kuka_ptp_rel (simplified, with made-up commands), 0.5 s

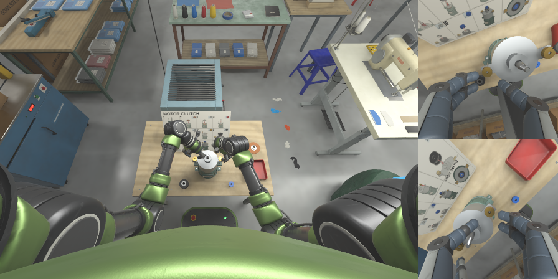R joints -20 -10 107 17 -61 152, 431 -61 988, 0 0 -100, -72 -70 0, 34, tips 0 -26 145, 12 25 146, -12 25 147. L joints -12 0 98 40 -103 86, 427 79 989, 0 0 -100, -40 -92 0, 33, tips 0 26 145, 12 -25 146, -12 -24 147. Torso joints 838. Base. Head 0 63. Camera 96 0 1824, 45 0 -89, 0 -100 0

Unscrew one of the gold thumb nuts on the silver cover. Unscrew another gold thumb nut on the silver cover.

R: PTP_REL {A1 -0.51, A2 -0.15, A3 -1.94, A4 -1.66, A5 2.81, A6 2.64}
R: GRIP(25.3)
R: SET_thumb({thumb_x 0.0, thumb_y 6.3, thumb_z -2.1})
R: SET_index({index_x 0.0, index_y -5.0, index_z -1.2})
R: SET_middle({middle_x 0.0, middle_y -5.9, middle_z -2.1})
L: PTP_REL {A1 -0.22, A2 1.15, A3 -2.37, A4 -0.59, A5 -2.49, A6 -4.91}
L: GRIP(25.6)
L: SET_thumb({thumb_x 0.0, thumb_y -6.0, thumb_z -1.7})
L: SET_index({index_x 0.0, index_y 5.0, index_z -0.7})
L: SET_middle({middle_x 0.0, middle_y 4.2, middle_z -0.7})
